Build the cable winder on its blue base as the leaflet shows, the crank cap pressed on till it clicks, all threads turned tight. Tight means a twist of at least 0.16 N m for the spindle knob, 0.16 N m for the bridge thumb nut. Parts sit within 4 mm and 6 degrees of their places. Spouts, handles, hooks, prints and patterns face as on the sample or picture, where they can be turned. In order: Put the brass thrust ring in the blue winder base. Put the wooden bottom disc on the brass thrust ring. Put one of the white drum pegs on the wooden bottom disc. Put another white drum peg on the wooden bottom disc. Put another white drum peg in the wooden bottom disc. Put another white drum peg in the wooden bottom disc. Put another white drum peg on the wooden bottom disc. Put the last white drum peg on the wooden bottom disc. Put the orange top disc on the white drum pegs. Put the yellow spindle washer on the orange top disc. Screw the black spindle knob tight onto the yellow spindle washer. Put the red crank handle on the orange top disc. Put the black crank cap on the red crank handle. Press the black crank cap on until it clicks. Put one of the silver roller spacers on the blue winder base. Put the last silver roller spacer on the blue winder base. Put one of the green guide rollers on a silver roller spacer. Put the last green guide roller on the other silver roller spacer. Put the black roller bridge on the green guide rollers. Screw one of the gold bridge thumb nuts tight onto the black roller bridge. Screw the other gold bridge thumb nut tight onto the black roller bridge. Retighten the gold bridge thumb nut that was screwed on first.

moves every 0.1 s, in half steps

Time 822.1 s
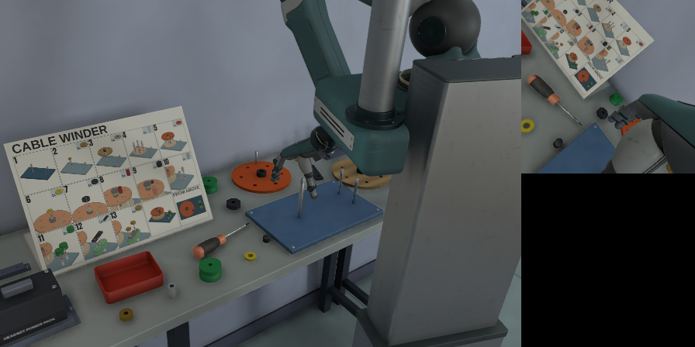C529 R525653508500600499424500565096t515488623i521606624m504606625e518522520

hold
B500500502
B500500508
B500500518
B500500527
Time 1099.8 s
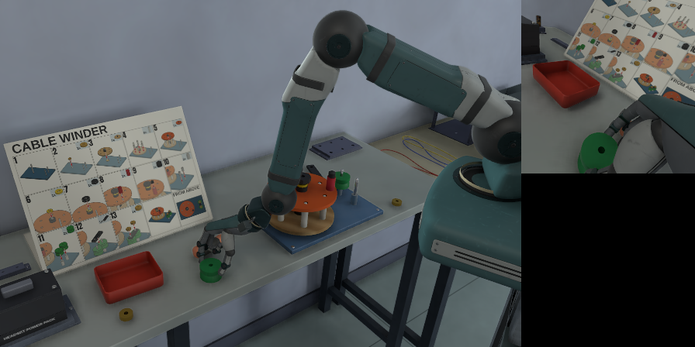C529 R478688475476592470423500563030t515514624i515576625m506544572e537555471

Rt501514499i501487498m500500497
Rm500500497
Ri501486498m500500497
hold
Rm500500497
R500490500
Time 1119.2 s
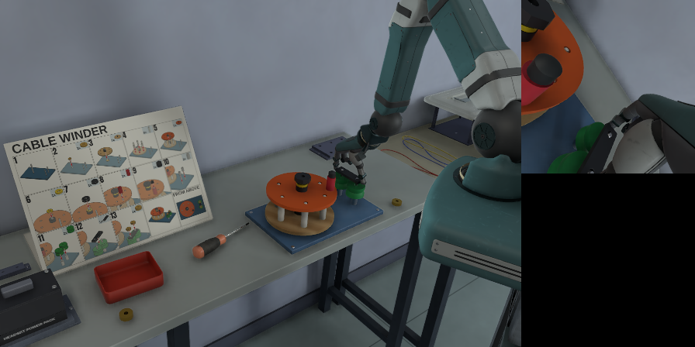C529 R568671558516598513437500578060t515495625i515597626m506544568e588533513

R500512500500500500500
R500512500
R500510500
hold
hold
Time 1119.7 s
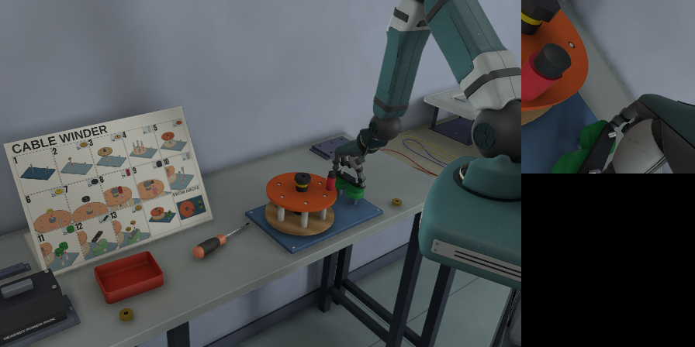C529 R568674558516598513437500578060t515495625i515597626m507544568e587535514

hold
Rt500502500i500498500
Rt501500500i500499500
Rt500498500i500502500
Rt500497500i500503500
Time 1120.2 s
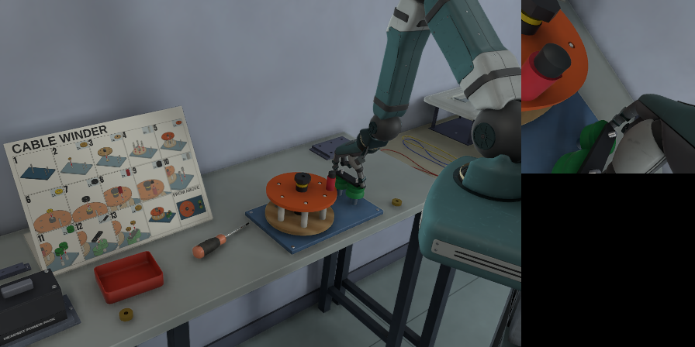C529 R568674558516598513437500578062t515494624i515598626m507544568e587535514

hold
Rt500498500i500502500m500500503
Ri500503499m500500504
Rm500500505
Rm500500504
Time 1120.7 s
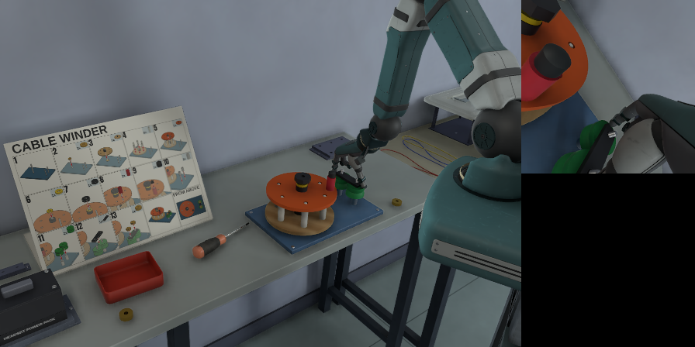C529 R568674558516598513437500578066t515491624i515601625m506543571e587535514

Rt500499500i500501500
hold
R499490498
R497474497
R494452492
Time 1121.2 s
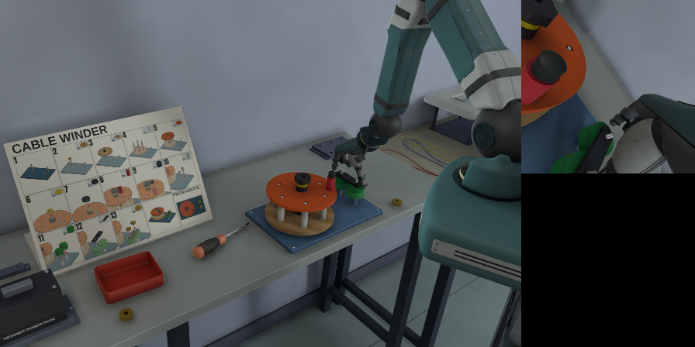C529 R568671557516598513437500578068t515490624i515603625m506543574e588533513

R485436486498496501500
R484444485
R492472491
hold
R500500503
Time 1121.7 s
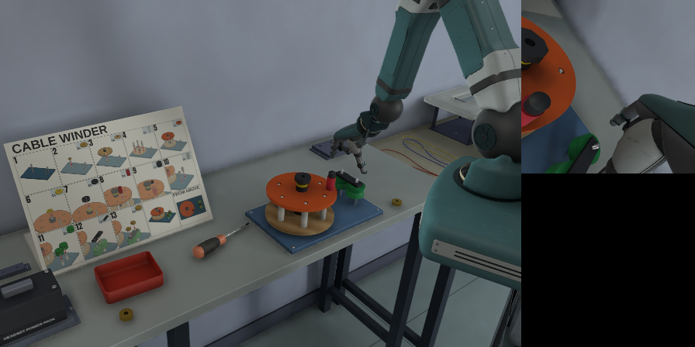C529 R565661555515598513436500577068t515490624i515603625m506543574e590524504

hold
R487482488500496500500t500513501i500488501
R464452467498490501500
R443438449498484501500i500489500
R431446435498480501500i500491500
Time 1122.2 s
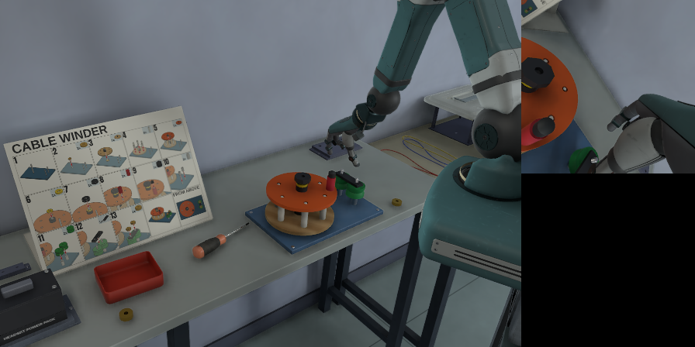C529 R559653549514598514431500572050t515502626i515590626m506543574e590518495

R423468429497478503500i500490499
R416486427497476503500t500501498i500490500
R414496424497476503500t500506499i500490500
R414500421495476504500t500509499i500495500
R414502421494476502500t500510500i500496500
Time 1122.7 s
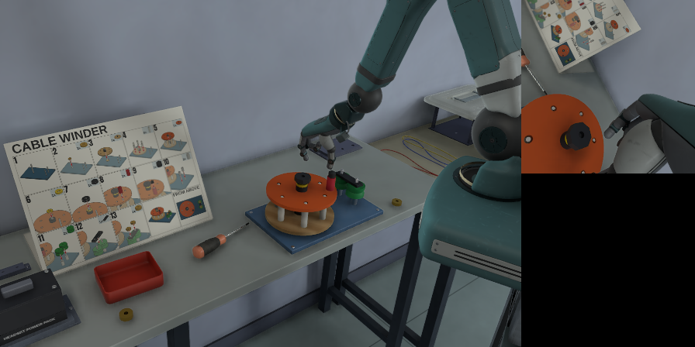C529 R538648530509599514417500555035t515509624i515576626m506543574e585515484

R413502422494476502500t500505500i500499500
R411502421495476504500t501508499i501489498m500500499
R413500419497476503500t500503500i500499500m500500501
R413500419496476501500t500502500i500499500
R413502419494478502500t499501501i499505501m500500501
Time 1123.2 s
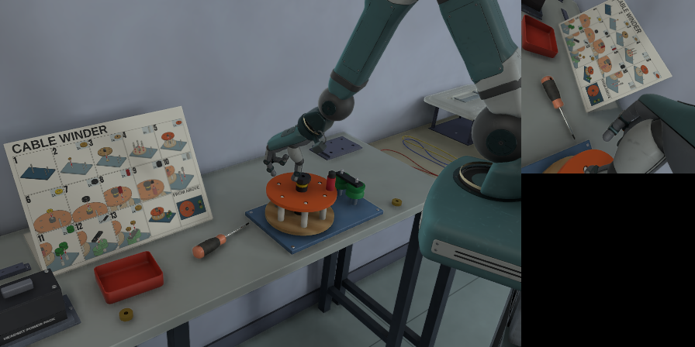C529 R516648511505599512407500536025t515518624i516572625m507543574e576517477

R413502419494480502500
R413500419495480504500t500501500
R416502420497482503500
R416502420496482501500
R416502420496484501500
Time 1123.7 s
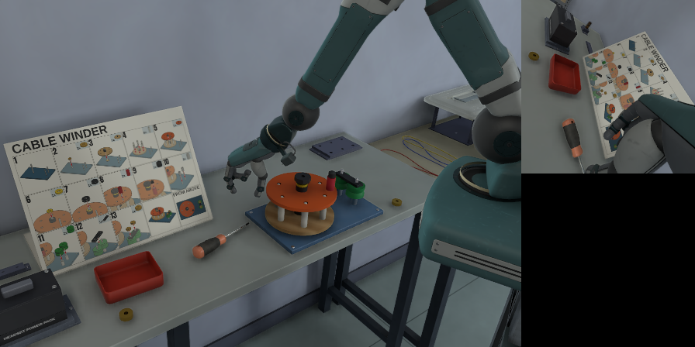C529 R494648491502600509402500519025t515519625i515574626m507543575e566521470

R414502421496484501500
R414506421496486501500
R417510421496488501500
R418516423496488501500
R419520424496488501500
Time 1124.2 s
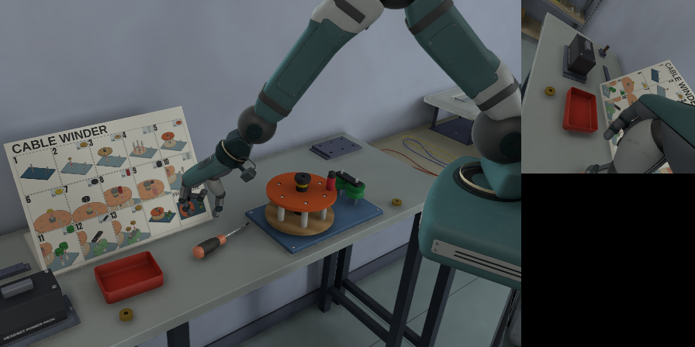C529 R473650473501600506400501507025t515519624i515574626m507543575e554529463

R421528426497490503500
R422534427497492503500
R423542429496492501500
R426550432496492501500
R433562437497494503500
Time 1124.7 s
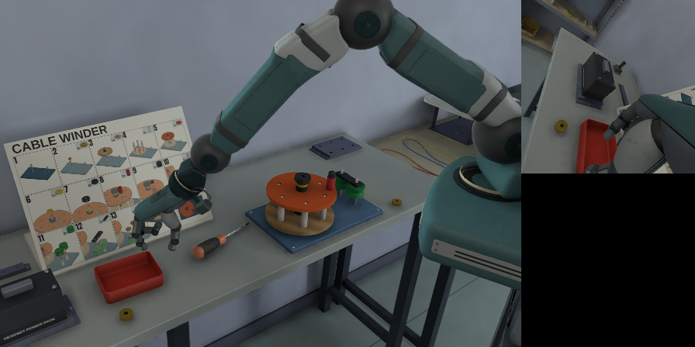C529 R450660452501600502400501498025t515519624i515574626m507543575e541545455

R439572444497496503500
R450576453497496503500
R464574467
R477564480498498501500
R489550491
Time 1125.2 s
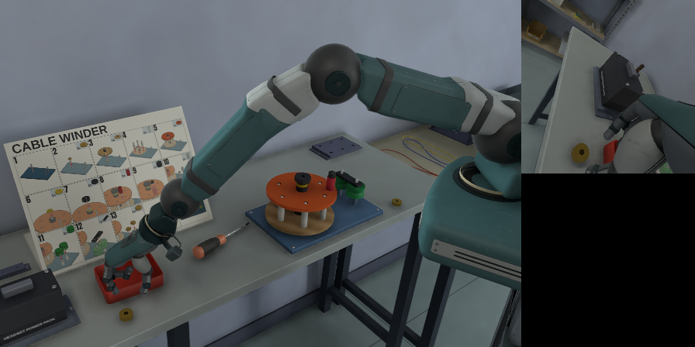C529 R439679441501600500400501494025t515519624i515574626m507543575e531566450

R496532498
R500518500
R500508500
hold
hold
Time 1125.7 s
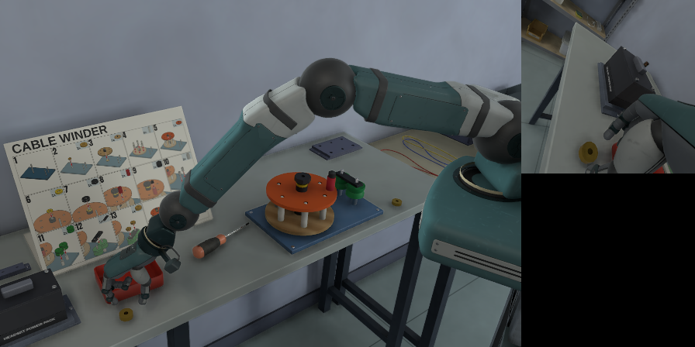C529 R438684441500600500400500494025t515519624i515574626m507543575e530570450

hold
R493514498
R488528495
R493536495
R497532497
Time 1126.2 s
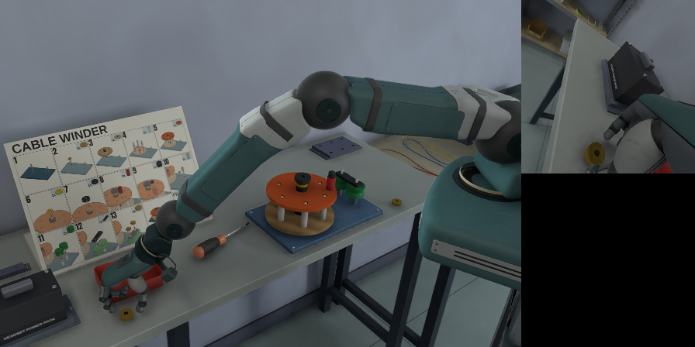C529 R436688440500600500400500494025t515519624i515574626m507543575e529575449

R500524500
R500516500
hold
hold
hold
Rt500505500i500494500
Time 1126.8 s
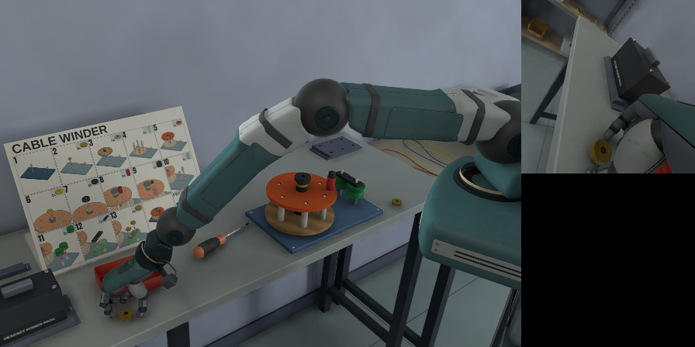C529 R436692440500600500400500494025t515519624i515574626m507543575e529579449

hold
Rt500505500i500494500
Rt500505500i500494500
Rt500504500i500494500
Rt500505500i500493500
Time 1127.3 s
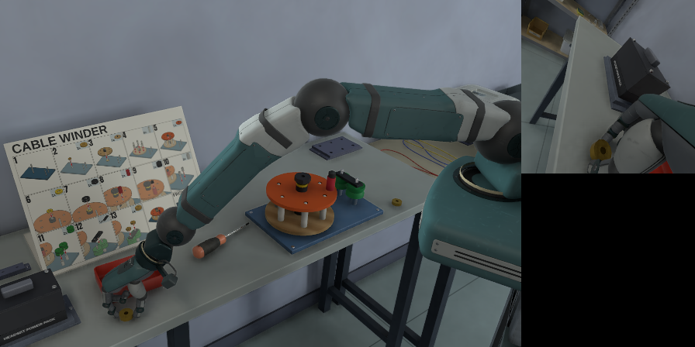C529 R436692440500600500400500494015t515525625i515566626m507543575e529579449

Rt500503499i501496499m500500499
Rt500507498i501492497m500500497
Rt501511497i502489496
Rm500500497
Rt500512497m500500497
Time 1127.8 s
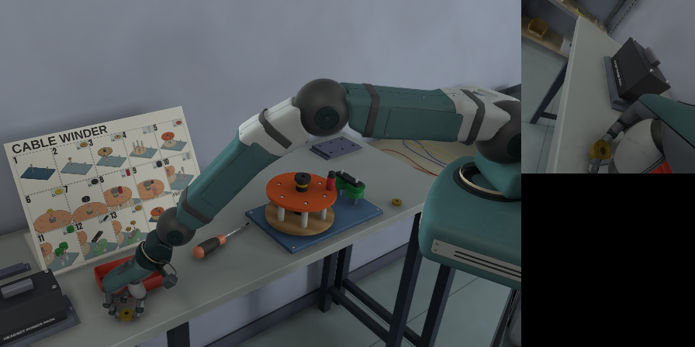C529 R436692440500600500400500494013t516526624i515564625m507544571e529579449

Rm500500497
Rm500500497
hold
Ri501489497m500500497
R501496502
R501482502t501510498m500500497
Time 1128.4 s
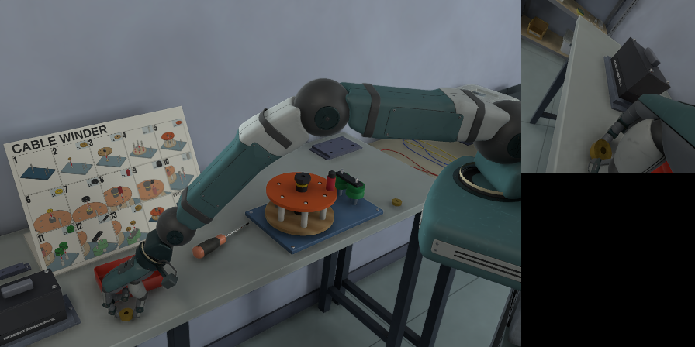C529 R436692440500600500400500494012t515526624i515564625m507544566e529579449

R503462503
R509440508m500501498
R520428517500502500500
R532418531500506500500
R543416545500508500500
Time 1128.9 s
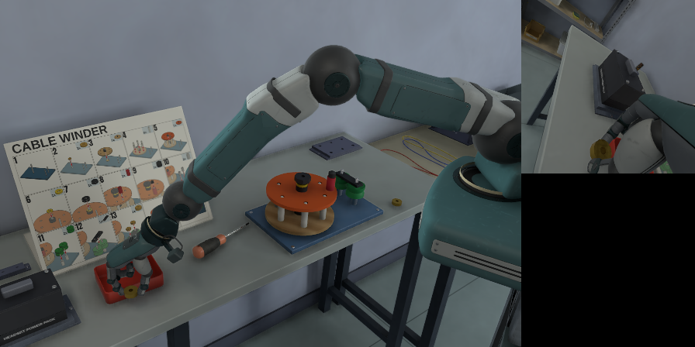C529 R440676443499600500400499496013t516526624i515564625m507545564e532562451

R554424554500510500500
R562432560500510497500
R566442568500512497500
R571450571502512499500
R574460574500514500500
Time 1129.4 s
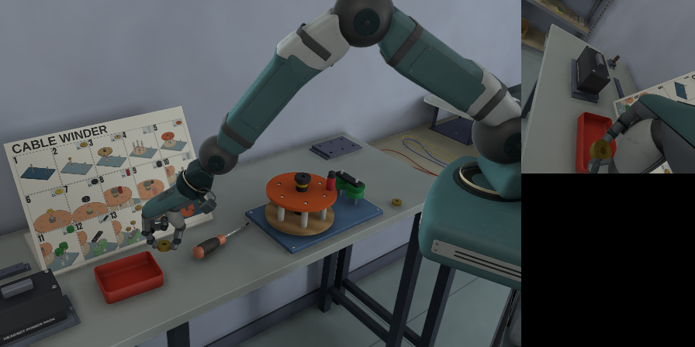C529 R457659459499600500400499506013t516526624i515564625m507545564e544540458

R575466575500516500500
R575472578500516497500
R576478580500516497500
R579484580502518499500
R580488582500520500500
